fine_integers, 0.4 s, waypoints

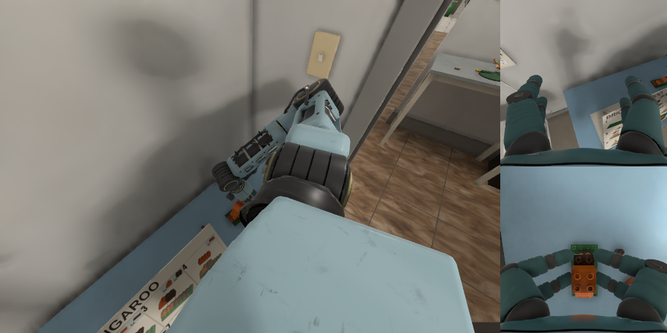R 241 -423 85, -14 -38 -92, -93 38 -1, 22, tips 19 -19 109, 19 19 109, -19 21 110, -19 -21 109. L 422 238 438, 63 -52 -58, -63 -78 1, 112, tips 19 66 131, 19 -66 131, -19 -66 131, -19 66 131. Base. Head -67 50. Camera 82 -71 713, 25 -59 -76, -92 -39 0
24078,-42252,8540,15513,-23117,3406,2247,1856,-1931,10862,1857,1937,10910,-1857,2081,10951,-1857,-2071,10927,42230,23753,43771,23975,-8368,12341,11170,1857,6611,13103,1857,-6615,13100,-1857,-6615,13100,-1857,6615,13100,0,0,0,-11651,8694

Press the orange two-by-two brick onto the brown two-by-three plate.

24093,-42345,7510,15510,-23120,3402,2273,1856,-1953,10919,1857,1971,10921,-1857,558,10122,-1857,-674,10105,42267,23747,43747,23982,-8375,12336,11170,1857,6612,13103,1857,-6616,13100,-1857,-6616,13100,-1857,6616,13100,1,-1,-3,-11624,8692
